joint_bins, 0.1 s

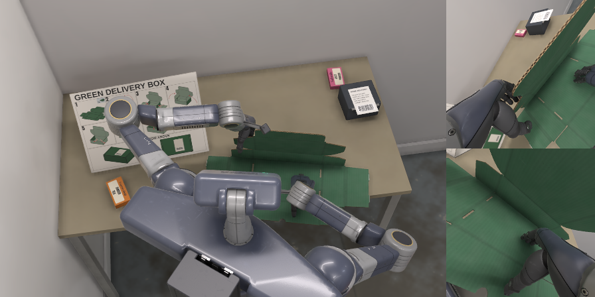R joints 22 58 -100 102 27 -73 65, 420 25 820, -5 -3 -100, 92 38 -6, 96, tips 15 -12 123, 22 106 124, 3 107 125, -13 107 122, -28 104 102. L joints 62 100 -89 115 78 -76 63, 432 226 989, -23 -3 -97, -96 -13 24, 51, tips 15 -13 124, 22 -78 125, 4 -80 125, -12 -81 122, -27 -83 109. Torso joints 567. Base. Camera -422 -305 2539, 44 31 -84, 52 -85 -5

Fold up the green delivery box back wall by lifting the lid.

128 128 128 128 128 128 128 255 128 128 128 128 128 128 128 128 128 128 128 128 128 128 128 131 123 118 151 103 129 149 133 128 128 128 128 128 128 128 128 128 128 128 128 128 128 128 128 128 128 128
